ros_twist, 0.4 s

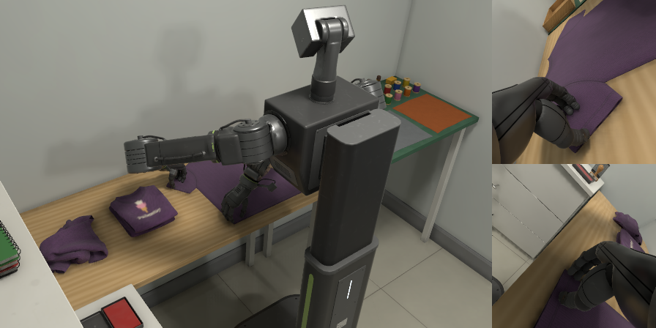R 243 127 13, 0 0 -100, -1 100 0, 27, tips 13 19 105, 17 59 105, 4 59 105, -10 59 102, -23 61 92. L 511 198 14, 0 0 -100, -35 94 0, 31, tips 13 -18 104, 18 -61 106, 3 -61 105, -10 -61 102, -23 -63 92. Base. Camera -800 892 1181, 64 -49 -59, -59 -81 3

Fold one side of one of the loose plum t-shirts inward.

right_twist: {linear: {x: 0.000, y: -0.008, z: -0.001}, angular: {x: 0.00, y: 0.00, z: 0.00}}
right_gripper: {position: 0.000}
right_thumb: {thumb_x: 0.010, thumb_y: 0.088, thumb_z: -0.045}
right_index: {index_x: -0.002, index_y: -0.052, index_z: -0.019}
right_middle: {middle_x: 0.000, middle_y: -0.030, middle_z: -0.011}
right_ring: {ring_x: 0.000, ring_y: -0.008, ring_z: 0.000}
right_little: {little_x: 0.000, little_y: -0.008, little_z: 0.000}
left_twist: {linear: {x: 0.003, y: -0.008, z: -0.003}, angular: {x: 0.00, y: 0.00, z: 0.00}}
left_gripper: {position: 0.000}
left_thumb: {thumb_x: 0.010, thumb_y: -0.090, thumb_z: -0.044}
left_index: {index_x: -0.002, index_y: 0.054, index_z: -0.021}
left_middle: {middle_x: 0.000, middle_y: 0.030, middle_z: -0.010}
left_ring: {ring_x: 0.000, ring_y: 0.013, ring_z: 0.000}
left_little: {little_x: 0.000, little_y: 0.013, little_z: 0.000}
cmd_vel: {linear: {x: 0.000, y: 0.000}, angular: {z: 0.000}}
